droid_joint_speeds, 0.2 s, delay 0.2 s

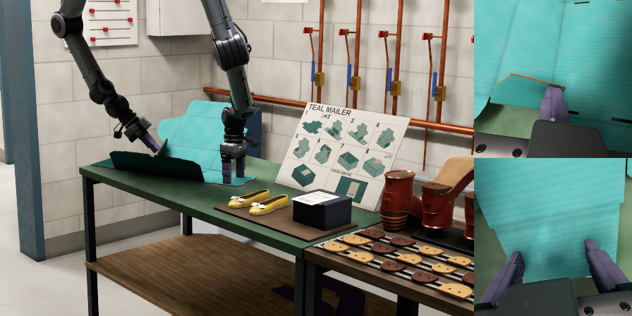R joints 3 26 -49 72 -30 -49 -32, 270 -193 815, 0 0 -100, 96 29 0, 82. L joints 2 46 -83 84 18 -4 1, 223 173 864, 45 -50 -74, -89 -28 -35, 0. Torso joints 729. Base. Camera -1323 -1802 1405, 69 69 -23, 71 -71 1

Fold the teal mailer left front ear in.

[0.00, 0.00, 0.00, 0.00, 0.00, 0.00, 0.00, 0.12, -0.33, 0.15, -0.03, -0.17, 0.31, 0.37, -0.02, 1.00, 0.000, 0.000, 0.000, 0.00]
